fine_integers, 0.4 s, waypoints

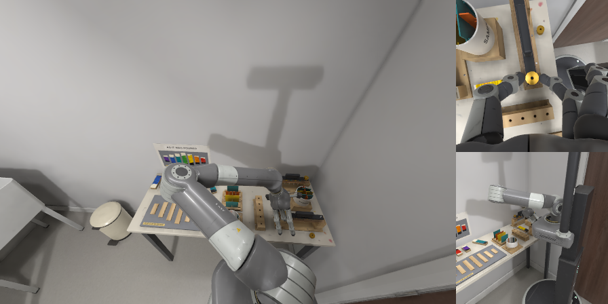R 364 -213 139, -18 -42 -89, -92 40 0, 28, tips 0 -26 176, 30 106 170, 0 25 178, -30 107 170. Base. Camera 23 146 923, 73 -10 -67, -13 -99 0
36360,-21337,13873,14905,-22742,3611,2774,0,-2630,17570,3034,10628,17007,0,2474,17786,-3034,10696,17038,0,0,0

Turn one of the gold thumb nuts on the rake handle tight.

36244,-21385,14431,15662,-23881,2560,2903,0,-2635,17558,3034,11998,16009,0,2459,17774,-3034,12216,15958,38,0,2
